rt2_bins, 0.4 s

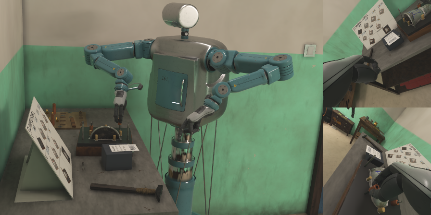R 400 -68 962, 1 3 -100, 84 54 3, 10, tips 15 33 124, 21 58 126, 4 59 125. L 379 359 988, 0 0 -100, -95 30 0, 0, tips 33 -78 95, 29 -110 121, 5 -40 64. Base. Camera 1661 1331 1535, -72 -65 -26, -68 73 6

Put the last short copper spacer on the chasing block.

0 128 128 107 128 128 128 255 128 128 128 128 128 128 128 128 128 128 128 128 128 128 128 255 128 128 128 128 128 128 128 128 128 128 128 128
